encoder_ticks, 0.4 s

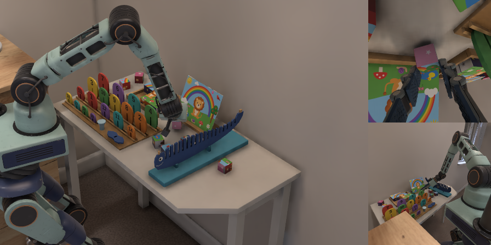R joints 26 51 11 112 83 39 26, 562 47 58, 40 63 -66, -84 54 1, 35. Torso joints 336. Base. Camera -292 -1671 1312, 38 74 -55, 89 -45 1
2349,2625,2172,3319,2991,2493,2343,35,336,0,0,2048

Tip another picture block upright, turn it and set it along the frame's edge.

2350,2640,2173,3315,3002,2488,2327,25,336,0,0,2048
